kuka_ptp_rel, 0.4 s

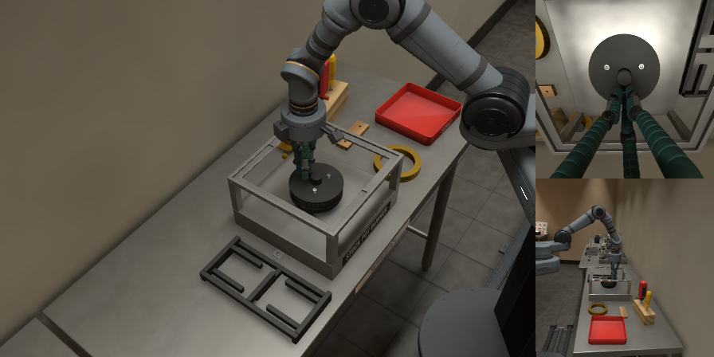R joints -5 30 45 105 -9 34 -35, 559 -146 136, 1 0 -100, -3 100 0, 10. Torso joints 860. Base. Camera 609 791 1087, 3 -69 -72, -100 3 -7

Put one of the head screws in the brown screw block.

PTP_REL {A1 0.93, A2 -1.22, A3 -2.00, A4 0.51, A5 -0.41, A6 1.66, A7 -5.45}
GRIP(0.0)
